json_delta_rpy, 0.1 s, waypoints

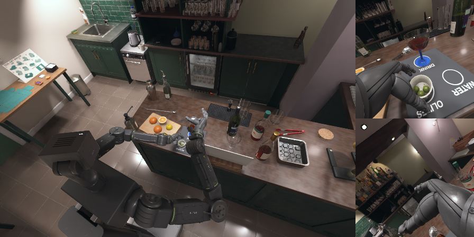R 574 -182 442, 59 80 -10, 81 -59 0, 81, tips 12 -11 103, 20 89 104, 5 90 105, -8 34 56, -18 32 51. L 570 -54 45, 6 -41 -91, -99 -17 1, 80, tips 13 7 104, 20 -85 105, 5 -85 105, -8 -33 54, -18 -33 48. Base. Camera 63 -435 1141, 50 36 -79, 47 -87 -10

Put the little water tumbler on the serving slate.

{"right": {"position": {"x": 0.0, "y": 0.7, "z": 0.0}, "rotation": {"roll": -0.2, "pitch": 0.2, "yaw": -0.4}, "thumb": {"thumb_x": 0.9, "thumb_y": -0.1, "thumb_z": 0.0}, "index": {"index_x": 0.2, "index_y": 0.6, "index_z": -0.4}, "middle": {"middle_x": 0.2, "middle_y": 0.8, "middle_z": -0.2}, "ring": {"ring_x": -0.1, "ring_y": 0.0, "ring_z": -0.2}, "little": {"little_x": -0.1, "little_y": -0.1, "little_z": 0.0}}, "left": {"position": {"x": -3.2, "y": 48.2, "z": 98.9}, "rotation": {"roll": -8.3, "pitch": -1.2, "yaw": 1.5}, "grip": 0.98, "thumb": {"thumb_x": 0.1, "thumb_y": -0.1, "thumb_z": 0.4}, "index": {"index_x": -0.1, "index_y": 0.0, "index_z": 0.0}, "middle": {"middle_x": -0.1, "middle_y": 0.2, "middle_z": 0.7}, "ring": {"ring_x": 0.0, "ring_y": -0.6, "ring_z": 0.4}, "little": {"little_x": 0.4, "little_y": 0.0, "little_z": 1.4}}, "base": {"forward": 0.2, "left": -0.3, "turn_left": 0.0}}
